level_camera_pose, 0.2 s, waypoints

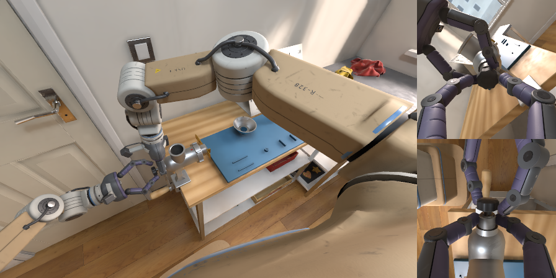R -161 487 298, -6 100 -4, -47 1 88, 17, tips 0 -16 145, 0 18 146. L -189 493 286, 87 0 48, 31 77 -56, 36, tips 0 26 146, 0 -26 147. Base. Head -29 49. Camera 623, 0 75 66, 100 0 0
R460622324494600496453501588017t500500500i500500500 L453623321587500548531577444036t500500500i500500500 B500500500 E500500

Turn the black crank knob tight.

R460621324494600496453501588003t500523489i500465481 L453623321587500548536567435024t500494500i500505500
